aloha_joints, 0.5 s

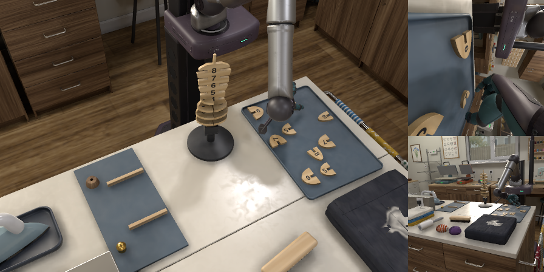R joints -9 57 -22 89 -130 -99 -52, 447 106 916, 4 81 -59, -100 6 0, 35, tips 15 12 125, 15 81 126, 7 44 74, -10 41 66, -22 40 60. Torso joints 714. Base. Camera 1203 -714 1950, -56 34 -75, 51 86 1
[-0.151, 0.996, -0.386, 1.552, -2.271, -1.734, -0.902, 0.37, 0.015, 0.012, 0.125, 0.015, 0.081, 0.126, 0.007, 0.044, 0.074, -0.010, 0.041, 0.066, -0.022, 0.040, 0.060, 0.714, 0.000, 0.000, 0.000]

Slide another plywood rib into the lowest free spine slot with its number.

[-0.146, 1.044, -0.376, 1.538, -2.260, -1.707, -0.921, 0.37, 0.015, 0.012, 0.125, 0.015, 0.081, 0.126, 0.007, 0.044, 0.074, -0.010, 0.041, 0.065, -0.022, 0.040, 0.060, 0.714, 0.000, 0.000, 0.000]
